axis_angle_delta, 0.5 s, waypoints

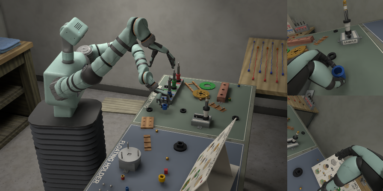R 580 -331 1366, 0 0 -100, 100 0 0, 81, tips 13 -10 103, 18 89 104, 3 90 105. L 578 32 939, 10 -49 -87, -98 -21 0, 13, tips 13 -22 104, 12 -59 105, 5 -37 54. Base. Camera 648 -1645 1952, -10 87 -49, 99 10 -3

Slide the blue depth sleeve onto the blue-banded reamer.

right position: -0.1 0.0 0.0; thumb: 0.0 0.0 0.0; index: 0.0 0.0 0.0; middle: 0.0 0.0 0.0
left position: -0.1 -0.1 9.8; rotation: 0.67 0.63 -0.40 0.1; gripper: 0.0; thumb: 0.1 -1.0 -0.3; index: 0.1 1.1 -0.2; middle: 0.0 -0.1 -0.2
base: 0.0 0.0 0.0
